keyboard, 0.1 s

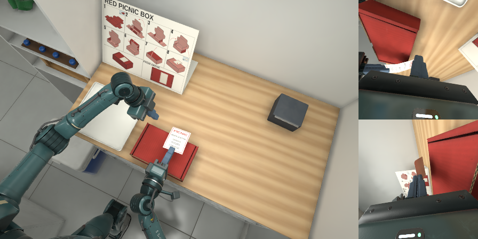R -29 835 180, 42 25 87, -9 97 -23, 0. L -92 827 312, 40 90 -15, 35 0 94, 0. Base. Camera 967, 0 94 34, 100 0 0

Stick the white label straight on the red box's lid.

R> x1 B -10 14 -1.0
